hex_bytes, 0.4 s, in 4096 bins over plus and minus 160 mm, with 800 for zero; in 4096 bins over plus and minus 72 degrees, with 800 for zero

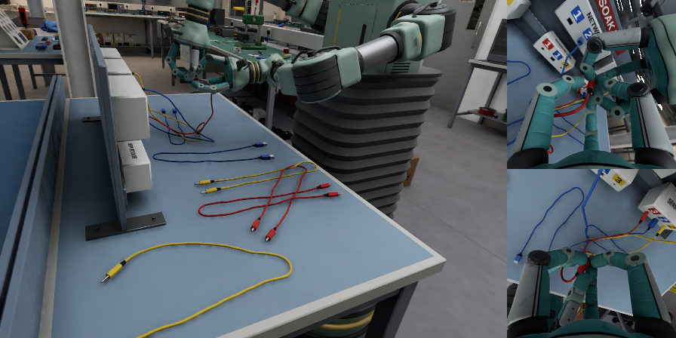R -172 197 891, -19 98 -7, -44 -2 90, 6, tips 0 -15 132, 6 4 131, -9 5 132. L -146 192 897, -95 11 -31, -10 -99 -3, 26, tips 0 21 146, 18 -11 146, -18 -11 147. Base. Camera 384, 4 46 89, 100 -8 0

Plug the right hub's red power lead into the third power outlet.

800800800800800800FFF800800800800800800800800800800800800800800800DC88007BA8037CB81B7FC80680D801800800800
